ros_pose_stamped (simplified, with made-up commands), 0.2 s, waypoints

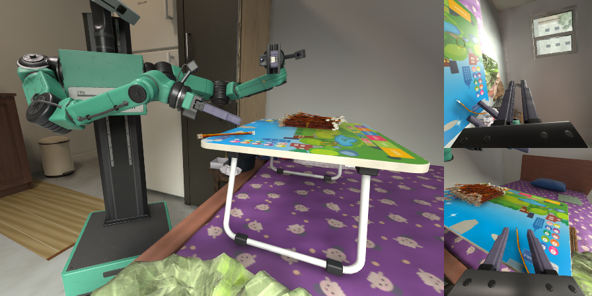R 454 343 780, 32 87 -38, 94 -34 0, 40. L 484 432 930, 83 -53 -16, 11 -13 99, 12. Camera 962 119 835, -91 33 -23, 34 94 0
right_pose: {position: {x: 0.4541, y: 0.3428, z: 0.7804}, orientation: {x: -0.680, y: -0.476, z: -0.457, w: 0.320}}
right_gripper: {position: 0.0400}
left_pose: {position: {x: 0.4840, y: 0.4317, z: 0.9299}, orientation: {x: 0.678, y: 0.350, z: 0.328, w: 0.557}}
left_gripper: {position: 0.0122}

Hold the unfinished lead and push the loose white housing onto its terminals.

right_pose: {position: {x: 0.4606, y: 0.3580, z: 0.7697}, orientation: {x: -0.680, y: -0.474, z: -0.459, w: 0.320}}
left_pose: {position: {x: 0.4821, y: 0.4365, z: 0.9338}, orientation: {x: 0.653, y: 0.378, z: 0.332, w: 0.566}}
left_gripper: {position: 0.0000}
